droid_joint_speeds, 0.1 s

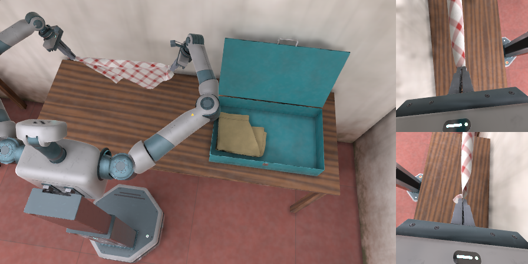R joints 106 51 -99 75 124 -82 -65, 689 -323 1292, 2 47 -88, 100 -3 0, 2. L joints 108 42 -101 82 117 -80 -49, 685 231 1292, 1 -34 -94, -100 -4 0, 4. Torso joints 898. Base. Camera -274 -590 2601, 42 5 -91, 14 -99 1

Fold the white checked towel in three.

[0.00, 0.00, 0.00, 0.00, 0.00, 0.00, 0.00, 0.99, 0.00, 0.00, 0.00, 0.00, 0.00, 0.00, 0.00, 0.95, 0.000, 0.000, 0.000, 0.00]
